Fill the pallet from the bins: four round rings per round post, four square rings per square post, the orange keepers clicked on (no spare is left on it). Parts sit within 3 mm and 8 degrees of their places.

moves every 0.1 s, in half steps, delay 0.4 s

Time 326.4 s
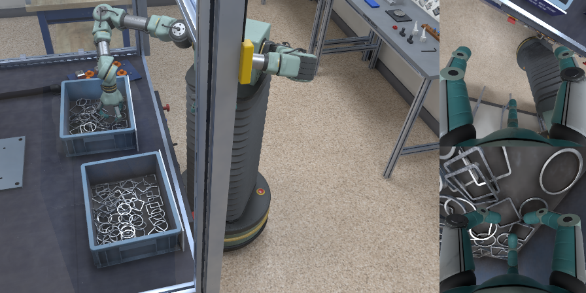C543 R392831647502600494600499507054t500465637i530518637m470517637e382744715 L505746552500600500407500535142t500582647i571459647m429459647e573701564

R500462503
R500472503t500499500
hold
hold
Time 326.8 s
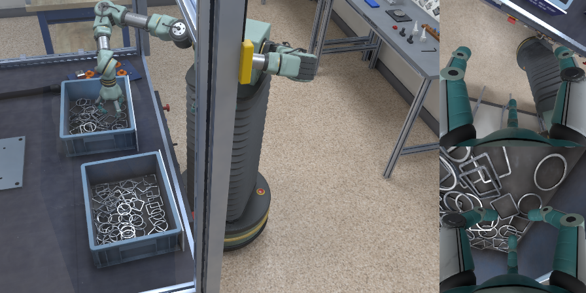C543 R392824648502600494600499507056t500464638i532518638m468518637e383741717 L505746552500600500406500535142t500582647i571459647m429459647e573701564

hold
hold
hold
hold
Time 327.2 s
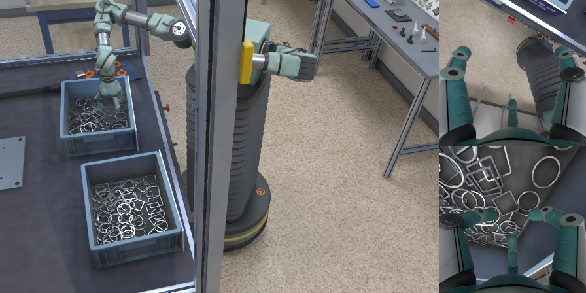C543 R392821648502600494600499507057t500463638i532518638m468518637e384740718 L505747552500600500406500535142t500582647i571459647m429459647e573701564

R490502500498488499500
R478510499500478497500
R470516500501472496500
R470516500501472496500
R480508500500480497500
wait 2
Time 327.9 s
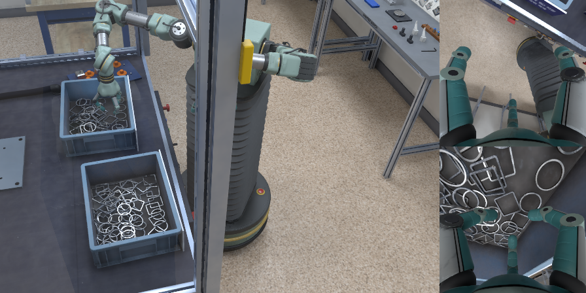C543 R389822648504600494599497515057t500463638i532518638m468518637e383740718 L505746552500600500407500535142t500582647i571459647m429459647e573701564

hold
hold
R502498501
hold
